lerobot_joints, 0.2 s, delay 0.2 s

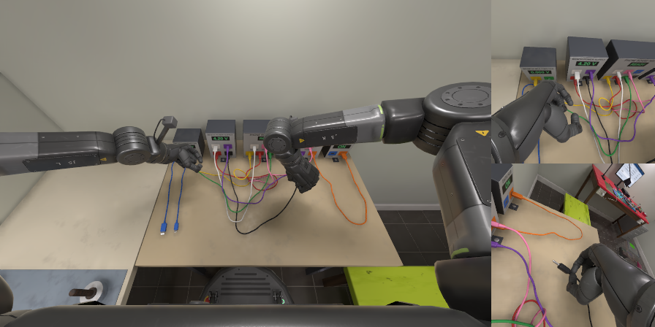R joints 97 26 -113 104 -86 101 11, 388 -172 885, 5 5 -100, -40 -91 -7, 0, tips 17 38 107, 19 52 108, 6 45 63, -11 43 56, -22 42 51. L joints 104 58 -124 117 -111 31 -82, 442 147 913, -16 -66 -74, -92 -16 34, 8, tips 18 -30 107, 18 -64 108, 7 -43 74, -10 -40 66, -21 -39 59. Torso joints 300. Base. Head 0 50. Camera 86 1 1384, 61 0 -79, 0 -100 0
{"right_j1.pos": 96.8, "right_j2.pos": 26.2, "right_j3.pos": -113.2, "right_j4.pos": 104.0, "right_j5.pos": -86.3, "right_j6.pos": 101.4, "right_j7.pos": 10.8, "right_grip.pos": 0, "right_thumb_x.pos": 17.3, "right_thumb_y.pos": 37.8, "right_thumb_z.pos": 106.6, "right_index_x.pos": 19.1, "right_index_y.pos": 51.6, "right_index_z.pos": 108.4, "right_middle_x.pos": 6.5, "right_middle_y.pos": 45.0, "right_middle_z.pos": 62.7, "right_ring_x.pos": -10.6, "right_ring_y.pos": 43.0, "right_ring_z.pos": 55.9, "right_little_x.pos": -22.4, "right_little_y.pos": 42.0, "right_little_z.pos": 50.9, "left_j1.pos": 104.0, "left_j2.pos": 57.9, "left_j3.pos": -123.5, "left_j4.pos": 116.8, "left_j5.pos": -110.8, "left_j6.pos": 30.8, "left_j7.pos": -82.0, "left_grip.pos": 8, "left_thumb_x.pos": 17.8, "left_thumb_y.pos": -30.3, "left_thumb_z.pos": 106.5, "left_index_x.pos": 17.6, "left_index_y.pos": -63.7, "left_index_z.pos": 107.9, "left_middle_x.pos": 6.6, "left_middle_y.pos": -43.0, "left_middle_z.pos": 73.8, "left_ring_x.pos": -9.8, "left_ring_y.pos": -39.8, "left_ring_z.pos": 66.1, "left_little_x.pos": -21.1, "left_little_y.pos": -39.3, "left_little_z.pos": 59.2, "t1.pos": 300.1, "forward.pos": 0.0, "left.pos": 0.0, "turn_left.pos": 0.0, "pan.pos": 0.1, "tilt.pos": 50.0}

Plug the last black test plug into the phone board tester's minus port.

{"right_j1.pos": 95.7, "right_j2.pos": 21.3, "right_j3.pos": -114.8, "right_j4.pos": 98.0, "right_j5.pos": -94.3, "right_j6.pos": 99.0, "right_j7.pos": -6.9, "right_grip.pos": 0, "right_thumb_x.pos": 18.4, "right_thumb_y.pos": 45.0, "right_thumb_z.pos": 102.6, "right_index_x.pos": 20.3, "right_index_y.pos": 44.5, "right_index_z.pos": 103.4, "right_middle_x.pos": 6.5, "right_middle_y.pos": 45.0, "right_middle_z.pos": 62.7, "right_ring_x.pos": -10.8, "right_ring_y.pos": 43.2, "right_ring_z.pos": 55.8, "right_little_x.pos": -22.1, "right_little_y.pos": 42.0, "right_little_z.pos": 50.7, "left_j1.pos": 104.0, "left_j2.pos": 57.9, "left_j3.pos": -123.6, "left_j4.pos": 116.8, "left_j5.pos": -110.8, "left_j6.pos": 30.8, "left_j7.pos": -82.0, "left_grip.pos": 8, "left_thumb_x.pos": 17.4, "left_thumb_y.pos": -29.5, "left_thumb_z.pos": 106.4, "left_index_x.pos": 17.0, "left_index_y.pos": -64.3, "left_index_z.pos": 107.8, "left_middle_x.pos": 6.5, "left_middle_y.pos": -43.1, "left_middle_z.pos": 73.3, "left_ring_x.pos": -9.8, "left_ring_y.pos": -39.8, "left_ring_z.pos": 65.8, "left_little_x.pos": -20.9, "left_little_y.pos": -39.4, "left_little_z.pos": 59.3, "t1.pos": 300.1, "forward.pos": 0.0, "left.pos": 0.0, "turn_left.pos": 0.0, "pan.pos": 0.1, "tilt.pos": 50.0}
